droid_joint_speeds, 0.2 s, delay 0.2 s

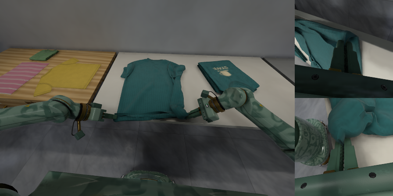R joints 36 53 -36 111 -118 89 -80, 430 -190 26, -1 62 -79, 100 1 -1, 4. L joints 60 79 -77 137 78 -42 57, 378 190 54, 31 -59 -75, 31 80 -51, 3. Torso joints 278. Base. Camera 166 6 487, 62 5 -78, 8 -100 0

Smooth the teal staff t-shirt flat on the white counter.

[0.04, 0.09, 0.06, 0.04, 0.09, 0.07, -0.02, 0.99, 0.00, 0.00, 0.00, -0.01, 0.01, 0.00, -0.01, 1.00, 0.000, 0.000, 0.000, 0.00]
